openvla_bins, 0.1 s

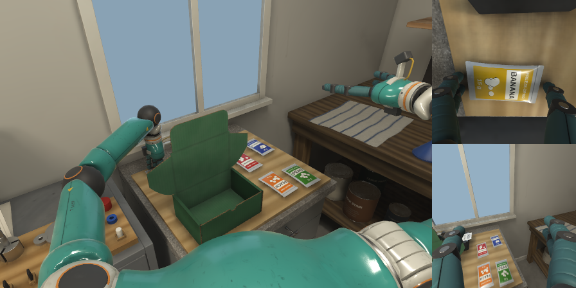R 343 -150 674, -29 -37 88, 95 -19 23, 126, tips 0 -75 146, 12 74 147, -12 74 147. L -204 111 984, 3 85 53, 54 44 -72, 126, tips 0 75 145, 12 -74 147, -12 -74 147. Base. Camera 1504, -3 -85 -53

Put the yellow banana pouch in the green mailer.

128 128 128 128 128 128 255 128 128 128 128 128 128 128 128 128 128 128 128 128 128 128 252 128 126 128 128 130 128 128 130 128 128 128 128
